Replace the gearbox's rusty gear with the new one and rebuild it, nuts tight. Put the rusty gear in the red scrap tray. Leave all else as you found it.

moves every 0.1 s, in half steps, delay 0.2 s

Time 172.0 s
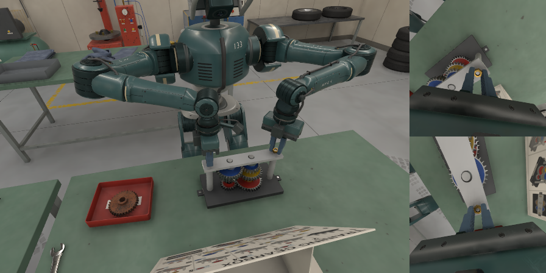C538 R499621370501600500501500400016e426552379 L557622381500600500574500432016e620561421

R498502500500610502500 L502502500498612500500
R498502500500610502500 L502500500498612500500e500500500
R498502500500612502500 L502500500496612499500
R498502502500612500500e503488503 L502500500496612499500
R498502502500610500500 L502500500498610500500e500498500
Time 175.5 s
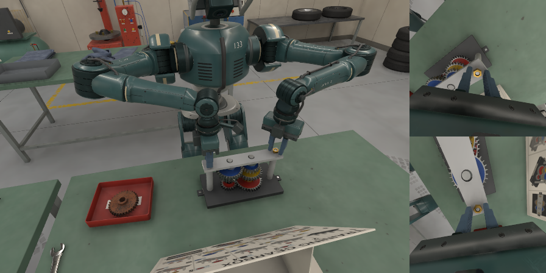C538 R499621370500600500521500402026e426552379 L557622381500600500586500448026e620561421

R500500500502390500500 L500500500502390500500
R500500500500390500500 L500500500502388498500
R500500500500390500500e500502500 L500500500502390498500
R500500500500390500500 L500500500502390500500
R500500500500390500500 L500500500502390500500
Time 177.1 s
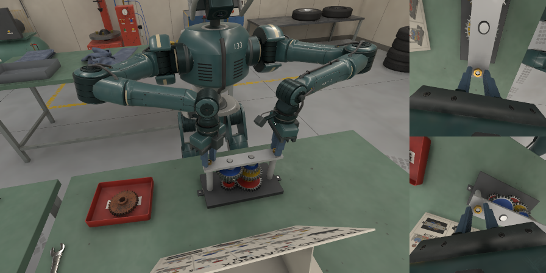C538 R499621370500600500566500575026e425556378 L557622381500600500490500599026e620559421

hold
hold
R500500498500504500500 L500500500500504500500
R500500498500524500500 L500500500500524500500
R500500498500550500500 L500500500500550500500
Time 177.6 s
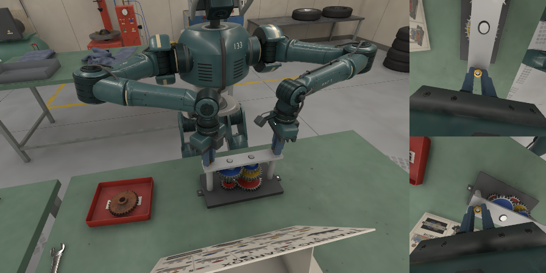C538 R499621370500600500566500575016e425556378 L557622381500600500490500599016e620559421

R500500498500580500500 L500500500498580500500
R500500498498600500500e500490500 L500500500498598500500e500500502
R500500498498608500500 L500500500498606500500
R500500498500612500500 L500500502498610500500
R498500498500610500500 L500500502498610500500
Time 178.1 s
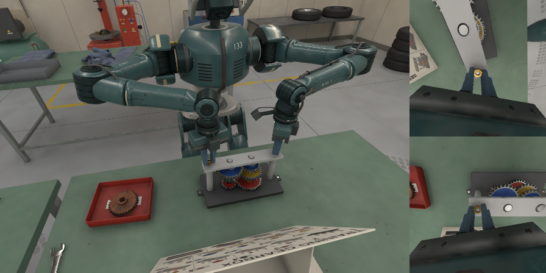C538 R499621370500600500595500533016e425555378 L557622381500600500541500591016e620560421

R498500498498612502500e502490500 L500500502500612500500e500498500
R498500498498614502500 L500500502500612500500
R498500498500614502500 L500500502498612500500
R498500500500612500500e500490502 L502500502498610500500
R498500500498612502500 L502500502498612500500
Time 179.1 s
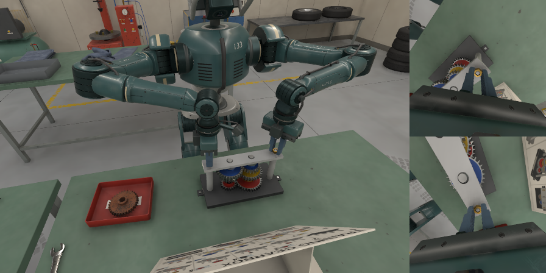C538 R499622370501600500490500400016e426552379 L557622381500600500566500425016e620561421

R498500502500610502500 L502500500498610500500e500498500
R498500502500610502500 L502500500498610500500
R498500502500610502500 L502500500496610499500
R498500502500612502500 L502500500496610499500e503500503
R498500502500612502500 L502500500496610499500
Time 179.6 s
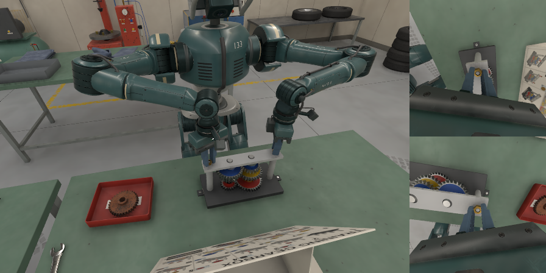C538 R499622369501600500411501454016e426550379 L557622381500600501472501404016e620562420

R498500502500610502500e503486503 L502500498498608500500
R500500502500610502500 L502500498498610500500e500498500
R500500502502610500500 L502500498498612500500
R500500502502608500500 L502500498498608502500
R500500502500590500500 L500500498498590502500
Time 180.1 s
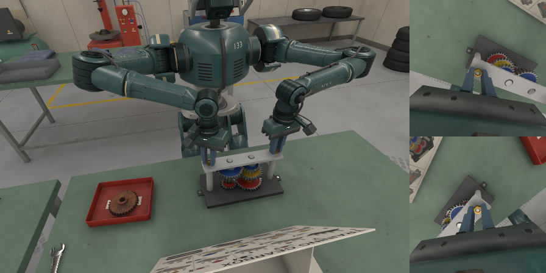C538 R499622369500600499414501550016e427547379 L557622382500600501404500471016e620563420

R500500502500568500510 L500500498496568501510
R500500500502538500500 L500500498498538500500
R500500500502514500500 L500500500
L500500500500502500500
R500500500500496500500 L500500500500496502500e502492502
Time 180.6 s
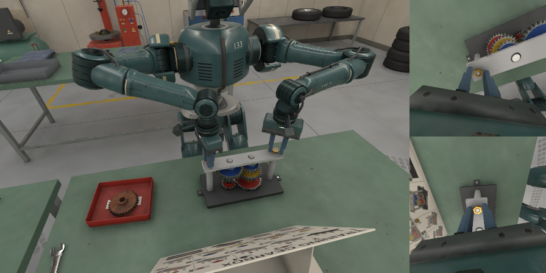C538 R499622370500600500467500594026e427546379 L557622381500600500408500540026e620563421

R500500500500474500500e504496501 L500500500500476500500
R500500500500450500500 L500500500500450500500
R500500500500422500500 L500500502500422500500
R500500500500402500500 L500500502502402500500
R500500500500392500500 L500500500502392500500
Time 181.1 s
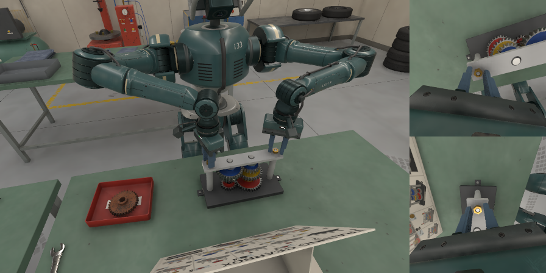C538 R499622370500600500446500584026e427546379 L557622381500600500402500517026e620563421

R500500500500390500500 L500500498502390500500e500496500
R500500500500388500500 L500500500502388500500
R500500500500390498500 L500498500502390500500
R500500500500390498500e498506502 L500500500502390500500e500496498
R500500500500390500500 L500500500502390500500
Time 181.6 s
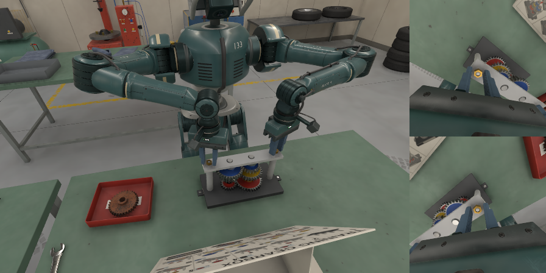C538 R499622369500600500401500512026e427549379 L557622381500600500424500435026e620562421

R500500500500390500500 L500500500502390500500
R500500500500388500500 L500500500502388500500
R500500500500390500500e498504500 L500500500502390498500e498494498
R500500500500390500500 L500500500502390500500
R500500500500390500500 L500500500502390500500
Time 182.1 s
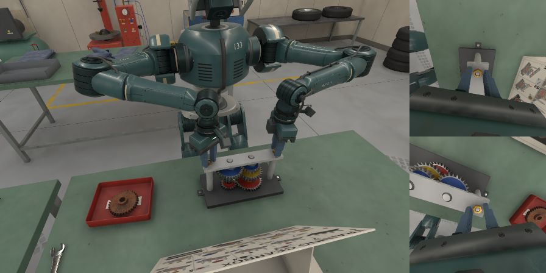C538 R499622369500600500436500423026e426551379 L557622381500600500513500401026e620562421

R500500500500390500500 L500500500502390500500e500496500
R500500500502390500500 L498500500502390500500
R500500500502390500500 L498500500502390500500
R500500500500390500500e500504500 L500500500502390500500e500496500
R500500500500388498500 L500500500502388500500
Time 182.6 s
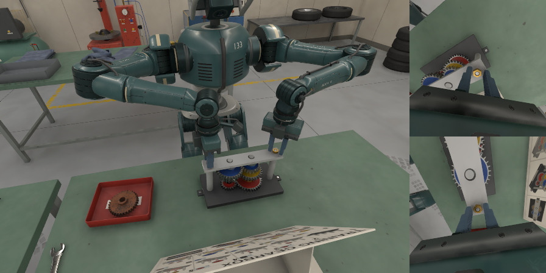C538 R499622370500600500539500408026e426554378 L557622381500600500594500466026e620561421

R500500500500390500500 L500500500502390500500
R500500500500388500500 L500500500502388500500
R500500500500390500500e500502500 L502500500502390500500e500494500
R500500500502390500500 L500500500502390500500
R500500500502388500500 L500500500502388500500
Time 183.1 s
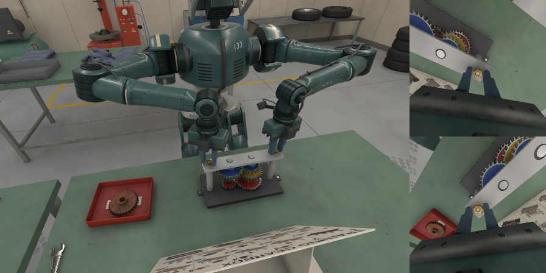C538 R499622370500600500597500475026e425555378 L557622381500600500585500553026e620561421

R500500500500394500500 L500500500502394500500
R500500500500410500500 L502500500500410498500e500496500
R500500500500432500500 L500500500500432498500
R500500500500460500500 L500500500500460500500
hold
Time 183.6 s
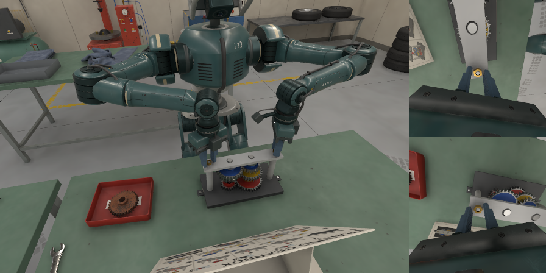C538 R499622370500600500578500563026e425556378 L557622381500600500508500600026e620560421

R500500500
hold
R500500500500500500483 L500500500500500500483
hold
hold
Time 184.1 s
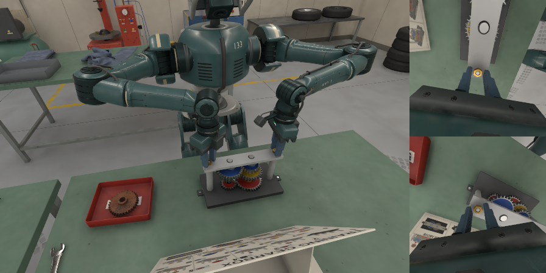C538 R499622370500600500566500575024e425557378 L557622381500600500490500599026e620560421

hold
R500500500500504500500 L500500500500504500500
R500500500500526500500e502494500 L500500500500524500500
R500500500500550500500 L500500500500550500500
R500500500500578500500 L500500500500580500500e500498500
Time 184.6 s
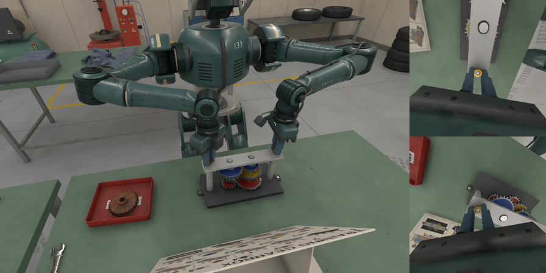C538 R499622370500600500568500574016e425557378 L557622381500600500492500600016e620560421

R500500498500598500500 L500500500498598500500
R500500498500608500500e502492500 L500500500498608500500
R498500498498612500500 L500500502498612500500
R498500498498612502500 L500500502498612500500
R498500498500612502500 L500500502498612500500e498496500
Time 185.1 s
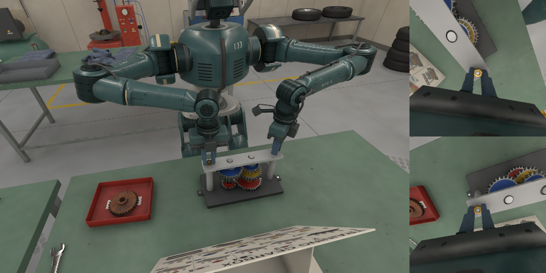C538 R499622370500600501600500503016e425555378 L557622381500600500566500575016e620561421

R498500500500610500500e500490502 L500500502500610500500
R498500500498610502500 L500500502500608500500
R498500500500610502500 L502500502498610500500
R498500500500610502500 L502500502498612500500
R498500500500610500500e500490502 L502500502498610500500
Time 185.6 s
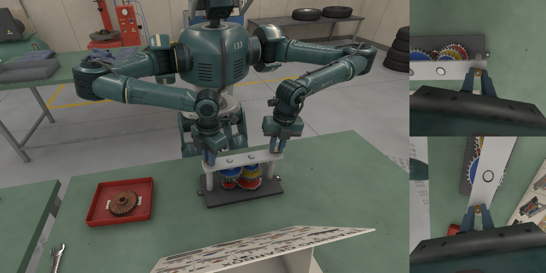C538 R499622370500600500548500412016e426553378 L557622381500600500597500475016e620561420

R498500500500610502500 L502500502498610500500
R498500500500610502500 L502500502498610500500e498496500
R498500500500610502500 L502500502498610498500
R498500502500612502500e502492500 L504500501498610498500
R498500502500610502500 L504500501498610500500
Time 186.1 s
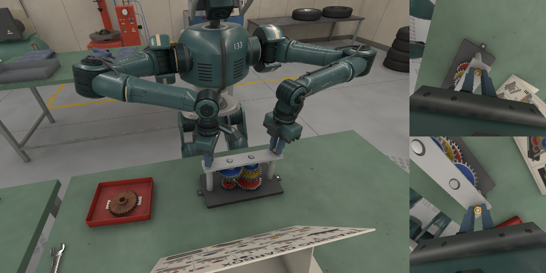C538 R499622369501600500461500408016e426552379 L557622381499600500540500409016e620562421

R498500502500610502500e504488501 L504500501498610500500
R498500502500610502500 L504500501496610499500
R498500502500610502500 L502500500496608499500
R498500502500610502500e504488501 L502500498496610499500e498498502
R498500502500610502500 L502500498498610500500
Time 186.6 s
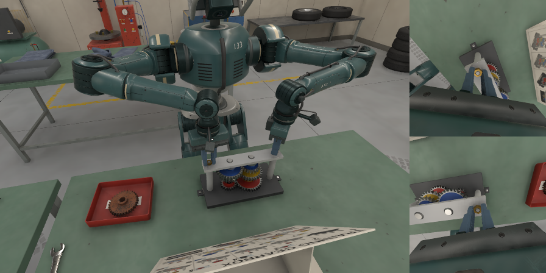C538 R499622369501600500401501483016e426550379 L557623382500600500445500416016e620562421

R500500502500610500500 L502500498498610500500
R500500502500610500500e506488501 L502500498496610499500
R500500502500606500500 L502500498496606501500
R500500502500590500500 L500500498498590502500e503498503
R500500502502568500510 L500500498498568500510
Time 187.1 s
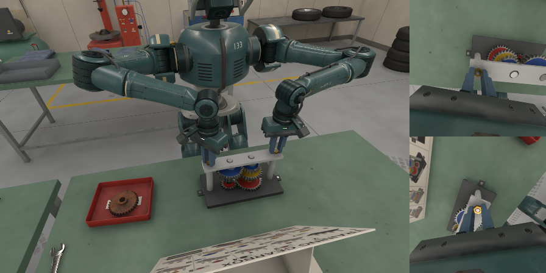C538 R499622369500600499432501573016e427547379 L557623382500600500400500501016e620563420

R500500500502540500500 L500500498498540500500
hold
hold
R500500500500494500500 L500500500500496500500
R500500500500474500500 L500500500500476500500
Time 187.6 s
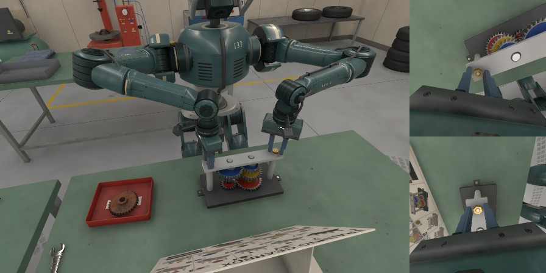C538 R499622369500600500468500595026e428546379 L557623381500600500409500541026e620563421

R500500500500450500500 L500500500502450500500
R500500500500422500500 L500500500502422500500e500498500
R500500500500402500500 L500500500502400500500
R500500500500394500500 L500500500502392500500
R500500500500390500500e498504500 L500500500502390500500e498494502
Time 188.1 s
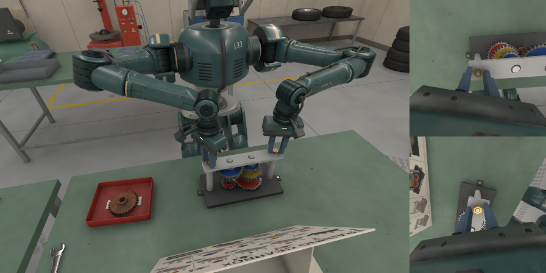C538 R499622369500600500425500566026e427548379 L557623381500600500401500490026e620563421

R500500500500388500500 L500500500502390500500
R500500500500390500500 L500500500502390500500
R500500500500390498500 L500500502502388500500
R500500500500392498500 L500500500502390498500e497496497
R500500500500390500500e500502500 L500500500502390498500
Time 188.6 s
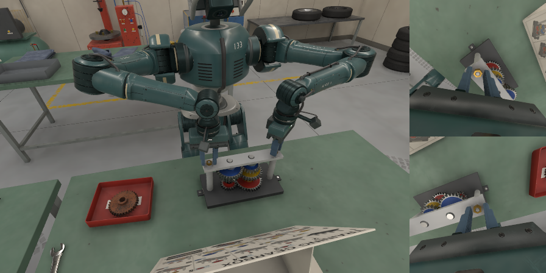C538 R499622369500600500404500472026e426550379 L557623381500600500455500411026e620563421

R500500500500390500500 L500500500502392500500
R500500500500388500500 L500500500502390500500
R500500500500390500500 L500500500502390500500e500498500
R500500500500388500500 L500500500502388500500
R500500500500390500500 L500500500502390500500
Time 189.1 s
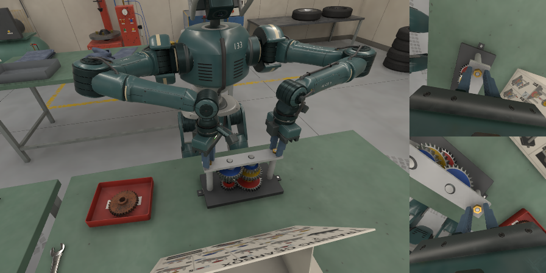C538 R499622370500600500462500407026e426552379 L557623381500600500541500409026e620562421

R500502500500392500500 L500500500502390500500e498494500
R500500500500390500500e500502500 L500500500502390500500
R500500500502388500500 L500500500502390500500
R500498500500388500500 L500500500502390498500
R500502500500390500500 L500502500502390498500
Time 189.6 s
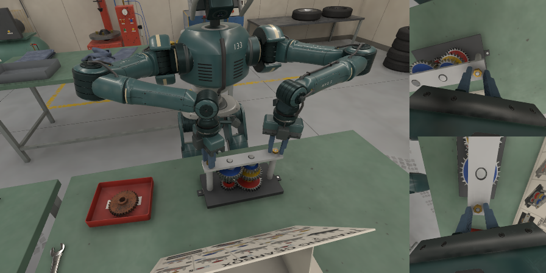C538 R499622369500600500565500424026e426554378 L557622381500600500600500496026e620561421

R500500500500390500500 L500500500502388500500
R500500500500390500500e500502500 L500500500500388500500
R500500500500390500500 L500500500500390500500e498492500
R500500500500390500500 L500498500502390500500
R500500500502392500500 L500498500502392500500
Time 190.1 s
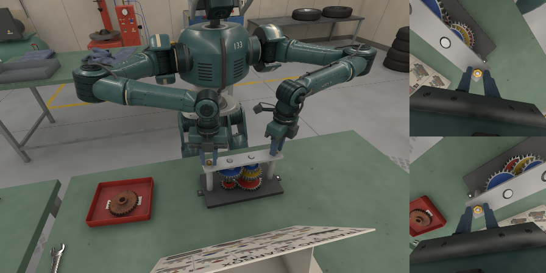C538 R499622370500600500599500513026e425555378 L557623381500600500558500581026e620561421

R500500500500408500500 L500500500502408500500
R500500500500432500500 L500502500500432500500
R500500500500462500500 L500500500500462500500
hold
hold
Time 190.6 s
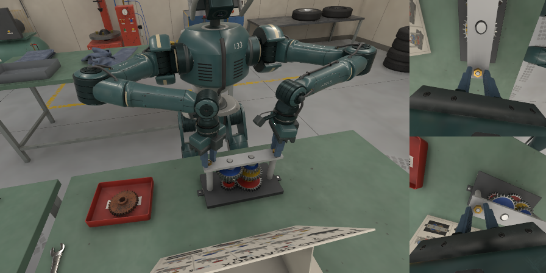C538 R499622370500600500566500575026e425557378 L557623381500600500491500600026e620561421

hold
R500500500500500500483 L500500500500500500483
hold
hold
hold
hold
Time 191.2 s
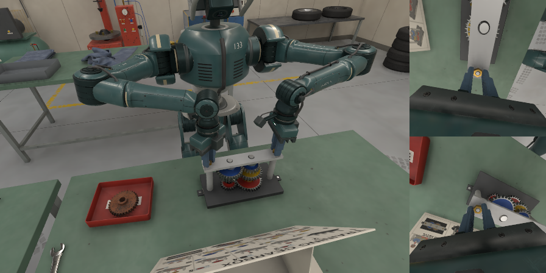C538 R499622370500600500566500576017e425557378 L557623381500600500490500599018e620561421

hold
R500500500500514500500e502492500 L500500500500514500500
R500500500500538500500 L500500500500536500500
R500500500500564500500 L500500500500564500500e500496500
R500500500500588500500 L500500500498590500500
R500500500500604502500 L500500500498604500500
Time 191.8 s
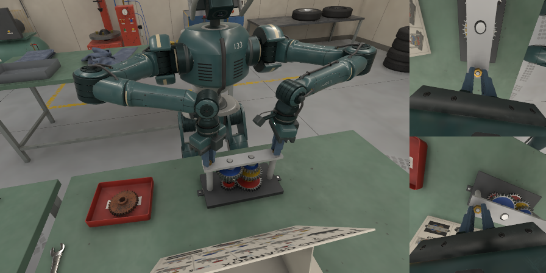C538 R499622370500600500574500567016e425556378 L557623381500600500502500600016e620561421

R498500500500610502500e502492500 L500500500498610500500e500500500
R498500500500610500500 L500500500498610500500
R498500500500610500500 L500500500498610500500
R498500500500612500500 L500500502498610500500
R498500500500612502500e502490500 L500500502498612500500e502500502
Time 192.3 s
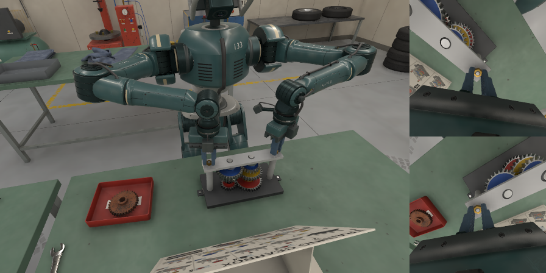C538 R499622370500600500599500483016e425555378 L557623381500600500580500560016e620561420

R498500500500610502500 L502500502498610500500
R498500500500610502500 L502500502498612500500
R498500500500610502500 L502500502500610500500e500500500
R498500500500610502500 L502500500500610500500
R498500500500610502500e504488501 L502500500498610500500
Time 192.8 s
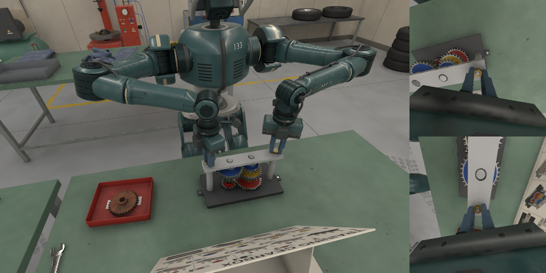C538 R499622370501600501539500408016e426554378 L557623381500600500594500465016e620562421

R498500500500612502500 L502500500498612500500
R498500500500612502500 L502500500498610500500e500500500
R498500500500610502500 L502500500498610500500
R498500502500610502500 L502500500498610500500
R498500502500610502500 L502500500496610499500e498496500
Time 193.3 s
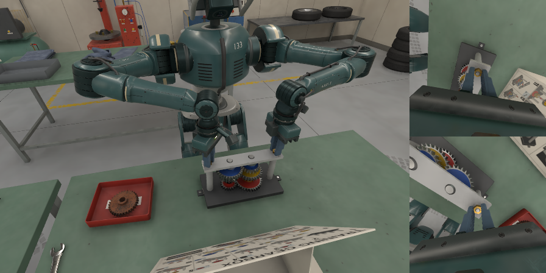C538 R499622369501600500443501418016e426552379 L557623381500600500522501402016e620562421

R498500502500610502500e502488502 L502500500496610499500
R498500502500610502500 L502500500496610499500
R498500502500612502500 L502500500498610500500
R498500502500610502500e504488501 L502500500498610500500
R498500500500610502500 L502500500498612500500
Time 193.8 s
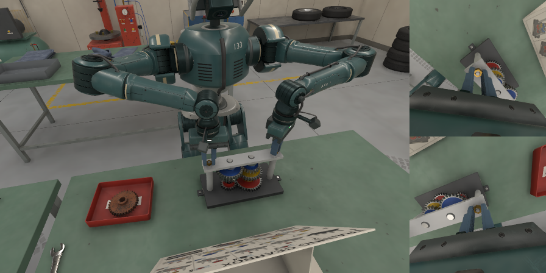C538 R499622369501600500400501503016e426550379 L557623382500600500430500429016e620562421

R500500500500610500500 L502500500498610500500e500500500
R500500500500602500500 L502500500498600500500
R500500500500582500500 L500500500498582502500
R500500500500552500510 L500500500498554502510
R500500500500524500500 L500500500498524500500
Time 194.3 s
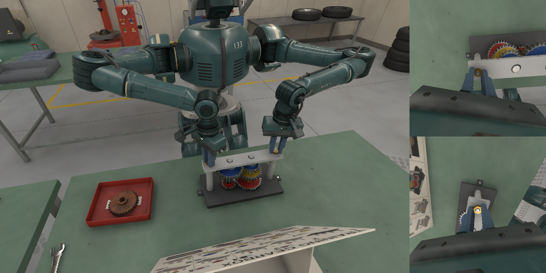C538 R499622369500600500446500584016e427547379 L557623382500600500402500518016e620563420

L500500500500506500500
hold
R500500500500486500500 L500500500500486500500e500494500
R500500500500464500500 L500500500500462500500
R500500500500436500500 L500500500500434500500
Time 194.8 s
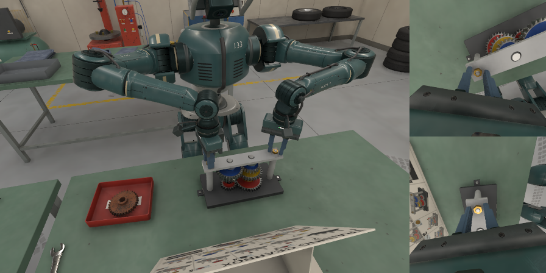C538 R499622369500600500468500595026e427547379 L557623382500600500409500541026e620564421

R500500500500410500500e502506500 L500502500502410500500
R500500500500394500500 L500500500502396500500e498492500
R500500500500388500500 L500498500502390500500
R498498502500388500500e498504500 L500498500502388500500
R500500500500388500500 L500500500502388500500
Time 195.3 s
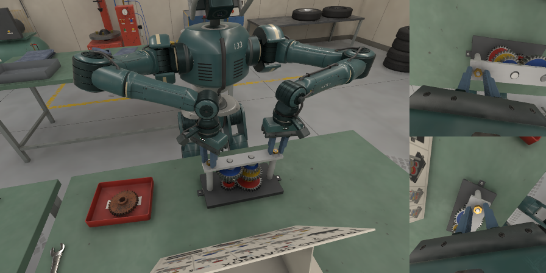C538 R499622369500600500413500550026e427549379 L557623381500600500404500471026e620562421

R500500500500390500500 L500502500502390500500
R500502500500390500500 L500500500502388500500
R500500500500388500500 L500500500502388500500
R500500500500388500500 L500500500502390500500e500498500
R500500500500390500500 L500500500502390500500
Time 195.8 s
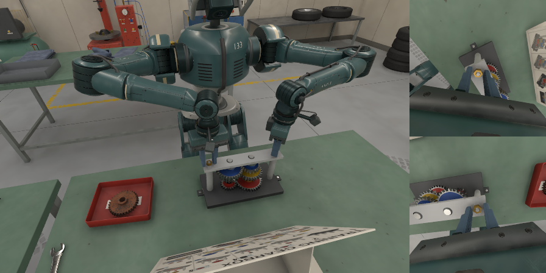C538 R499622370500600500407500463026e426551379 L557623382500600500464500407026e620562421

R500500500500392500500 L500500498502390498500
R500500500500388500500e500504500 L500500500502388498500e498494500
R500500500500390500500 L500500500502390500500
R500500500500388500500 L500500500502390500500
R500500500502390500500 L500500500502390500500
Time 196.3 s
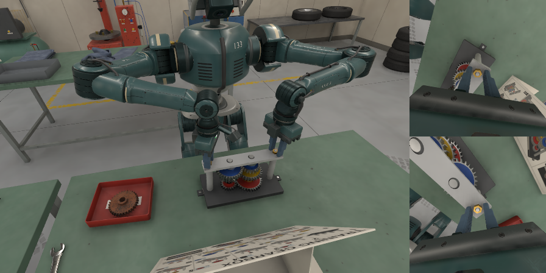C538 R499622369500600500491500400026e426553379 L557623381500600500567500426026e620562421

R500500500502392500500e500502498 L500500500502390500500e498494502
R500500500500392500500 L500500500502390500500
R500500500500390500500 L500500500502390500500
R500500500500388500500 L500500500502390500500
R500500500500390500500 L500500500502392500500e498492500
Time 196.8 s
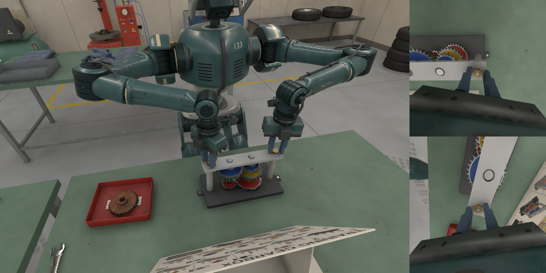C538 R499622370500600500572500431026e426554378 L557623381500600500600500506026e620561421

R500500500500388500500e500500500 L500500500502388500500
R500500500500392500500 L500500500500390498500
R500500500500390500500 L500500500500390500500
R500500500502400500500 L500500500502400500500
R500500500502418500500 L500500500502418500500
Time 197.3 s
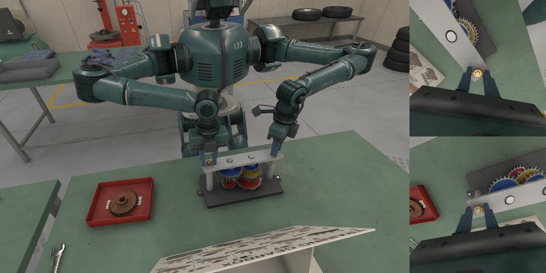C538 R499622370500600500595500532026e425556378 L557623381500600500541500591026e620560421

R500500500500446500500 L500500500500448500500
L500500500500476500500
R500500500500494500500
hold
hold
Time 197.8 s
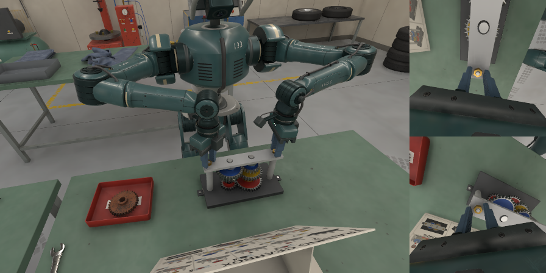C538 R499622370500600500566500575026e425557378 L557623381500600500490500600026e620561421

R500500500500500500483 L500500500500500500483
hold
hold
hold
hold
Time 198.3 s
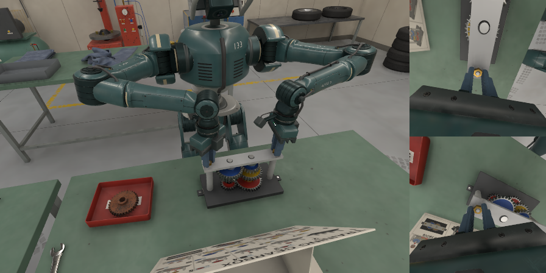C538 R499622370500600500566500576017e425557378 L557623381500600500490500599017e620561421

hold
R500500500500514500500 L500500500500514500500
R500500500500538500500e502492500 L500500500500536500500
R500500500500566500500 L500500500498564500500
R500500498500588500500 L500500500498590500500e500500500
R500500498500604500500 L500500500498606500500
